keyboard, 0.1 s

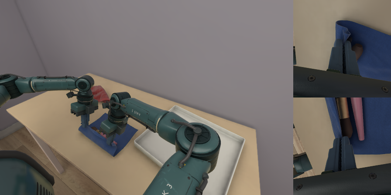R -149 494 371, -29 95 -13, 51 27 82, 2. L -290 491 463, -15 96 -24, 53 29 80, 2. Base. Camera 548, 1 58 82, 100 -1 0

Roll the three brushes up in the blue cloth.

R> d6 f5 w9 k2 j1 x2 L> d6 f5 w10 k1 j1 x2
